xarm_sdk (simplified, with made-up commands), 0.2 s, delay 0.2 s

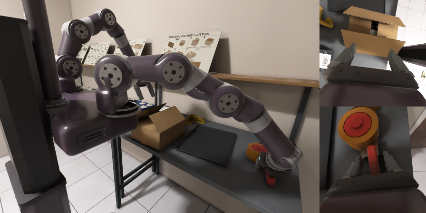R 512 -584 23, 69 13 -71, 18 -98 -1, 60. L 447 66 235, 1 -53 -85, -100 -1 0, 94. Base. Camera -200 -561 456, 74 60 -30, 64 -77 2
right.set_servo_cartesian([512.3, -584.0, 23.3, -179.5, -44.8, 10.2])
right.set_gripper_position(546)
left.set_servo_cartesian([446.6, 66.4, 234.9, -179.9, -31.8, -89.6])
left.set_gripper_position(850)
base.move(0.0, 0.0, 0.0)

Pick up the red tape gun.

right.set_servo_cartesian([512.5, -584.5, 23.7, -179.5, -44.8, 10.2])
right.set_gripper_position(185)
left.set_servo_cartesian([446.8, 66.6, 234.8, -179.9, -31.9, -89.6])
base.move(0.1, -0.1, 0.0)
